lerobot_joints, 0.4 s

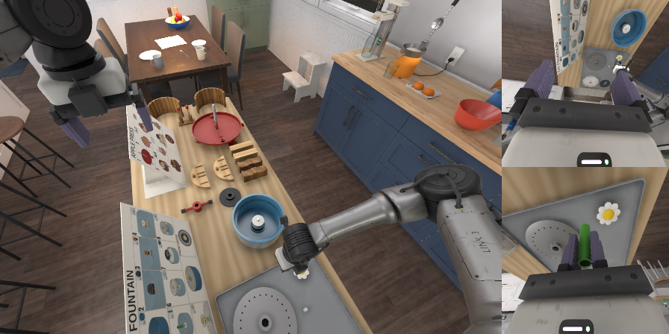R joints 73 49 -114 121 -121 66 -98, 360 -214 1003, 0 0 -100, 0 -100 0, 18. L joints 118 17 -101 70 115 -97 52, 588 78 1459, 0 0 -100, 0 -100 0, 94. Torso joints 636. Base. Camera 231 -29 1701, 59 -24 -77, -38 -92 0
{"right_j1.pos": 73.0, "right_j2.pos": 48.8, "right_j3.pos": -114.2, "right_j4.pos": 121.3, "right_j5.pos": -121.0, "right_j6.pos": 66.2, "right_j7.pos": -98.1, "right_grip.pos": 19, "left_j1.pos": 117.6, "left_j2.pos": 16.9, "left_j3.pos": -100.7, "left_j4.pos": 70.0, "left_j5.pos": 115.4, "left_j6.pos": -97.0, "left_j7.pos": 52.2, "left_grip.pos": 100, "t1.pos": 636.1, "forward.pos": 0.0, "left.pos": 0.0, "turn_left.pos": 0.0}

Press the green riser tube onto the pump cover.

{"right_j1.pos": 77.8, "right_j2.pos": 42.7, "right_j3.pos": -110.0, "right_j4.pos": 105.6, "right_j5.pos": -107.7, "right_j6.pos": 66.0, "right_j7.pos": -111.4, "right_grip.pos": 8, "left_j1.pos": 117.6, "left_j2.pos": 16.9, "left_j3.pos": -100.7, "left_j4.pos": 69.8, "left_j5.pos": 115.5, "left_j6.pos": -97.1, "left_j7.pos": 52.1, "left_grip.pos": 100, "t1.pos": 634.8, "forward.pos": 0.0, "left.pos": 0.0, "turn_left.pos": 0.0}
